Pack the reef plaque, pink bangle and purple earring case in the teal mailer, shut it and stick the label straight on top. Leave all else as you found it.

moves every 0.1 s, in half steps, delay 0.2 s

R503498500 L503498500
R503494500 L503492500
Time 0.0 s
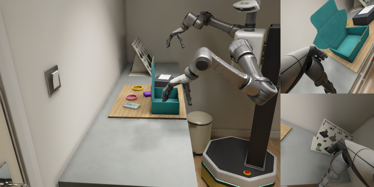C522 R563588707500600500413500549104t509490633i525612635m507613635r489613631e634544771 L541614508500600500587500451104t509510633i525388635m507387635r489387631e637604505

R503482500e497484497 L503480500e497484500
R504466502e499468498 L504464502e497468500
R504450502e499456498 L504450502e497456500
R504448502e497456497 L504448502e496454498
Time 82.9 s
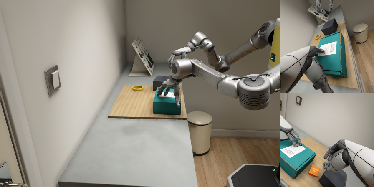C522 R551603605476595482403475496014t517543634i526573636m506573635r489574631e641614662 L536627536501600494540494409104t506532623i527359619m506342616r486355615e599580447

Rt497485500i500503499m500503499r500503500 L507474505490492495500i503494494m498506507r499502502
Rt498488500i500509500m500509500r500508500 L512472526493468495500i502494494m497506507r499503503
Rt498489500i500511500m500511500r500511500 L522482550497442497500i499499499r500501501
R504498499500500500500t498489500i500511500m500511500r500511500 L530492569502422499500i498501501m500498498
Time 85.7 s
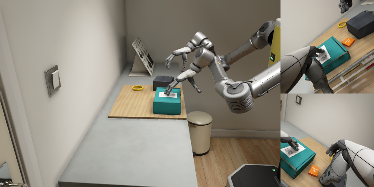C522 R550603606476595482403475496077t511504633i525597636m507597635r489598632e641614662 L558624559509600500599491486104t506532623i528357618m505343619r485359619e596595470

L517528496m500500499
L504506499
L502478499m499502501
L514478498i500500499m498504503r500501501
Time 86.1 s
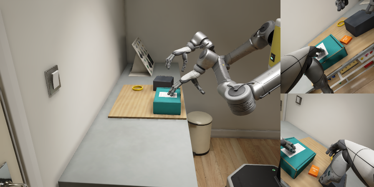C522 R551603605476595482403475496077t511504633i525597636m507597635r489598632e641614662 L562627558508600500599492486104t506532623i528358618m506341617r484358618e598597469

L530494495i500501500m499501501
L530518495m500499500
L517528496i500498498
L506506498i500496497
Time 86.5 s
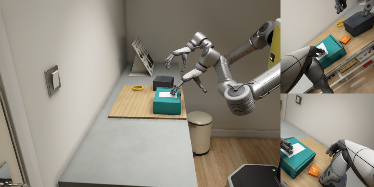C522 R550603605476595482403475496077t511504633i525597636m507597635r489598632e641614662 L566625558509600500599491486104t506532623i527362621m504345619r485359619e598597469

L502480499i500493494m501501501e491484502
L511480498m502503503
L526492496i500497497m501501501
L527514495i501500500
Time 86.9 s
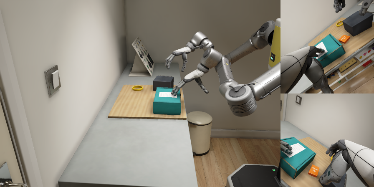C522 R550603605476595482403475496077t511504633i525597636m507597635r489598632e641614662 L567625557509600500599491486104t506532623i527358618m505343618r485359619e598598468

L516526497m499499499
L504522499i500499500
Lm499501501
Li500498498m498503502
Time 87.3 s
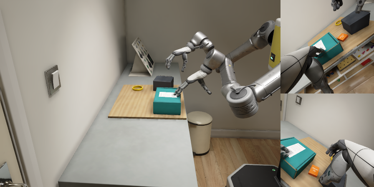C522 R551603605476595482403475496077t511504633i525597636m507597635r489598632e641614662 L571627557508600500599492486104t506532623i528359619m506342617r485358619e600600468

Li500502500m498505503r500501501
L500502497i500503502m498506504r500502501
L502474496i500502502m498507506r501502501
L499444490i500503503m499507507r501502501e474450491
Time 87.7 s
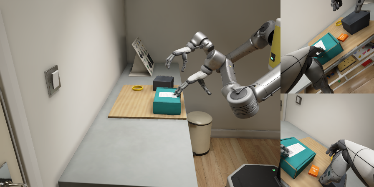C522 R551603605476595482403475496077t511504633i525597636m507597635r489598632e641614662 L571628557507600500599493486104t506532623i527359618m505343617r484359619e600600468

L493424458503506500500i500500501m500502503r501500500e477424449
L487422424507512508500m501496498r500499499e501432407
L483434394509514511500m501495496e534452376
L478448382512516511500m501496496e563476367
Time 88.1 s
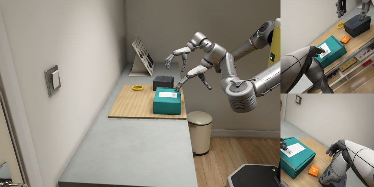C522 R550603606476595481403475496077t511504633i525597636m507597635r489598632e641614662 L569617552507600501598493483104t506532623i527361620m504348623r485360620e597592464

L477456380513516512500e581480367
L478460382513516512500e591470372
L478458382510516512500
L479460389512516511500
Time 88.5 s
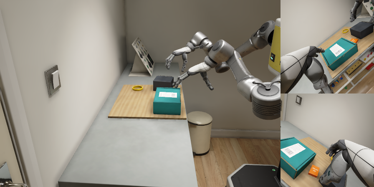C522 R551603605476595482403475496077t511504633i525597636m507597635r489598632e641614662 L564606528499600510596504471104t506532623i527360620m505344619r485359619e608585437

L483466409511514509500
L489476435508510506500
L494488468
L498496491
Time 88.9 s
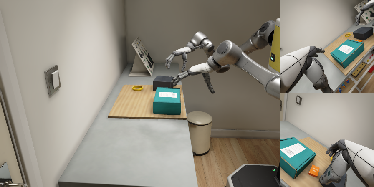C522 R551603605476595482403475496077t511504633i525597636m507597635r489598632e641614662 L559598507493598518591513461104t506532623i527360620m505343619r485359619e627574414

hold
hold
hold
hold
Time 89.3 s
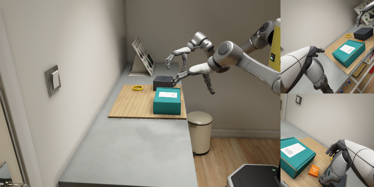C522 R550603605476595482403475496077t511504633i525597636m507597635r489598632e641614662 L558598505493598519591514461104t506532623i527360620m505343619r485359619e631571411

hold
L503498503
hold
L504498502
hold
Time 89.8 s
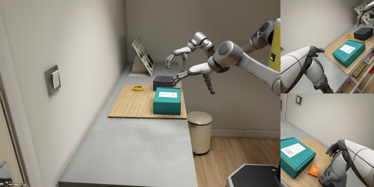C522 R551603605476595482403475496077t511504633i525597636m507597635r489598632e641614662 L559598505493598519591514461104t506532623i527360620m505343619r485359619e631572411

hold
hold
hold
hold
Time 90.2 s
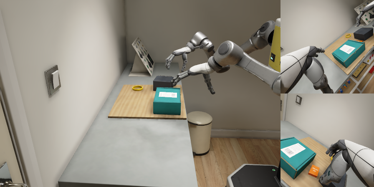C522 R551603605476595482403475496077t511504633i525597636m507597635r489598632e641614662 L559598505493598519591514461104t506532623i527360620m505343619r485359619e631572411

hold
hold
hold
hold
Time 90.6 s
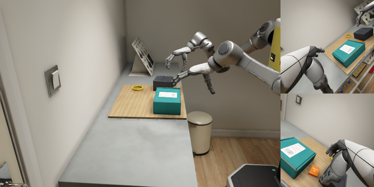C522 R551603605476595482403475496077t511504633i525597636m507597635r489598632e641614662 L559598505493598519591514461104t506532623i527360620m505343619r485359619e631572411

hold
hold
hold
hold
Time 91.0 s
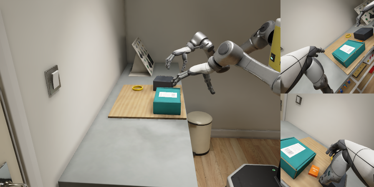C522 R551603605476595482403475496077t511504633i525597636m507597635r489598632e641614662 L559598505493598519591514461104t506532623i527360620m505343619r485359619e631572411

done
